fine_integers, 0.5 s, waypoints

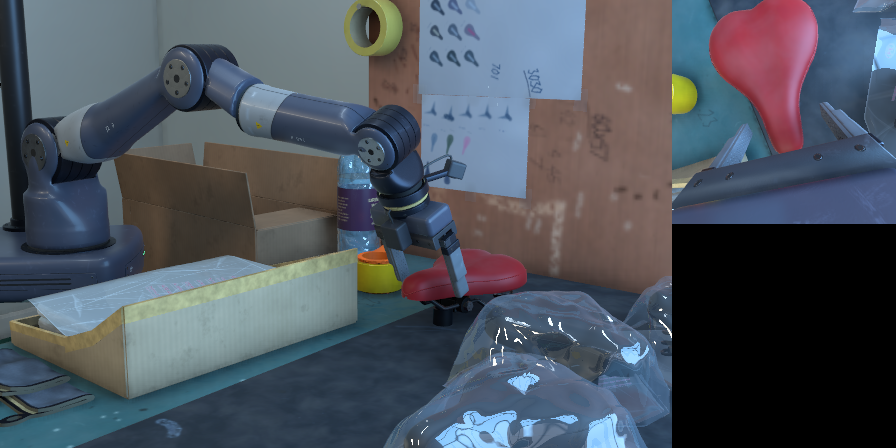R 655 -364 864, 31 25 -92, 62 -78 0, 100. Camera 461 -1511 1186, 5 98 -21, 100 -5 -1
65456,-36400,86380,-27885,-9715,-5731,9997

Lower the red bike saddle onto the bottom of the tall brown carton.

67588,-34530,81508,-27941,-9591,-5728,9997
